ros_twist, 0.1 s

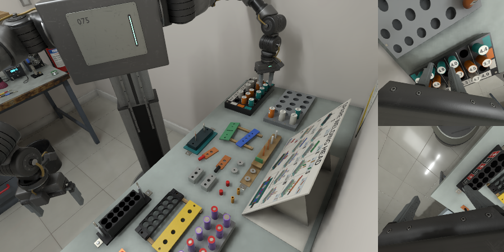R 471 -267 143, 0 0 -100, 0 100 0, 110. L 36 654 106, 0 0 -100, -10 -100 0, 38. Base. Camera 927 92 713, -76 12 -64, 25 96 -12

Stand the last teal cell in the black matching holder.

right_twist: {linear: {x: 0.000, y: 0.000, z: 0.000}, angular: {x: 0.00, y: 0.00, z: 0.00}}
right_gripper: {position: 0.110}
left_twist: {linear: {x: 0.213, y: 0.051, z: 0.007}, angular: {x: 0.01, y: 0.00, z: 0.08}}
left_gripper: {position: 0.038}
cmd_vel: {linear: {x: 0.000, y: 0.000}, angular: {z: 0.00}}
